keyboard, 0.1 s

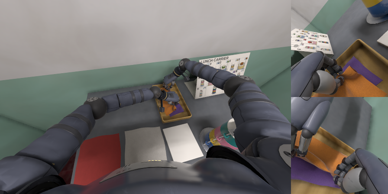R 186 592 507, 18 98 2, -98 19 -10, 0, tips 16 41 123, 20 55 125, 4 55 125, -12 49 122, -28 51 109. L 198 601 365, 22 97 14, -97 23 -10, 0, tips 15 -46 122, 21 -58 125, 4 -57 124, -12 -55 122, -28 -57 109. Base. Head -9 54. Camera 657, 0 81 58, 100 0 0

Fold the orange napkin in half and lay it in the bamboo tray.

R> d4 f3 w1 L> d3 f2 w1
